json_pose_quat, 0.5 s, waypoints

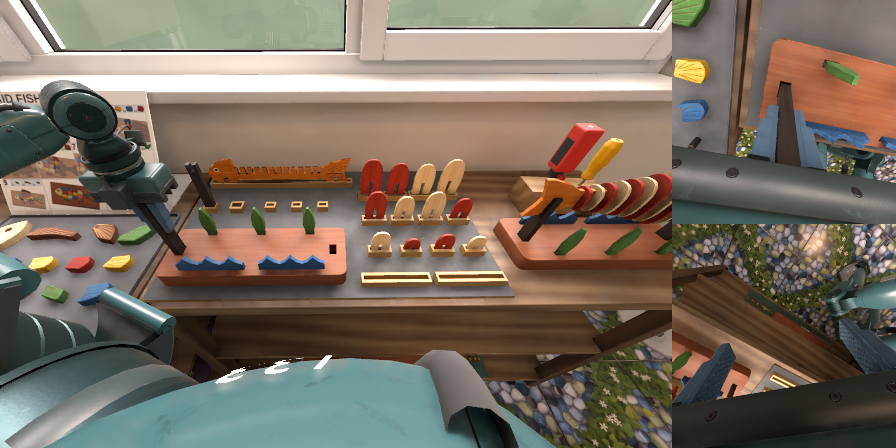R 312 -380 985, 1 0 -100, -94 35 -1, 110. L 281 460 846, 0 1 -100, 39 -92 0, 14. Base. Head 22 45. Camera 105 31 1173, 66 27 -71, 38 -93 0
{"right": {"position": [0.312, -0.380, 0.985], "rotation": [0.002, -0.571, 0.821, -0.003], "gripper": 0.110}, "left": {"position": [0.281, 0.460, 0.846], "rotation": [0.002, -0.980, -0.197, -0.002], "gripper": 0.014}, "base": [0.000, 0.000, 0.000], "head": [0.389, 0.784]}

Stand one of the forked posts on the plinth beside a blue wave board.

{"left": {"position": [0.281, 0.460, 0.843], "rotation": [0.001, -0.981, -0.196, -0.001], "gripper": 0.000}}
